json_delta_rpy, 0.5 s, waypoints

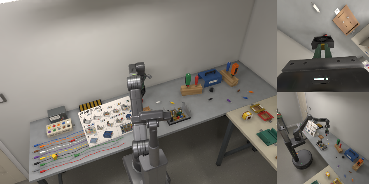R 693 -235 178, 1 0 -100, -73 68 -1, 11. Base. Camera -722 204 1470, 71 -20 -67, -34 -94 -8

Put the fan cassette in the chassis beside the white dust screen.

{"arm": {"position": {"x": -126.5, "y": -57.4, "z": 27.3}, "rotation": {"roll": 0.1, "pitch": 0.4, "yaw": -59.4}, "grip": 0.00}, "base": {"forward": 0.0, "left": -0.2, "turn_left": 0.0}}
